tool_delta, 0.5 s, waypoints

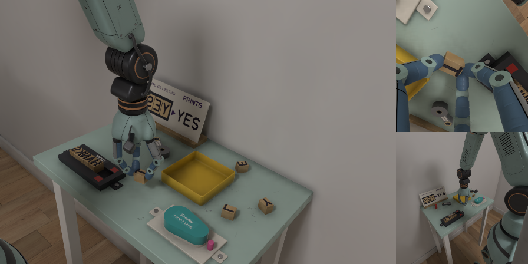R -105 489 637, 1 100 -1, -89 1 45, 18, tips 0 -34 146, 7 5 147, -7 5 147. Base. Camera 550, 4 52 86, 100 -7 0

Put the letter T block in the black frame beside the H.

R493540480505503584486t500510497i495494497m504494497
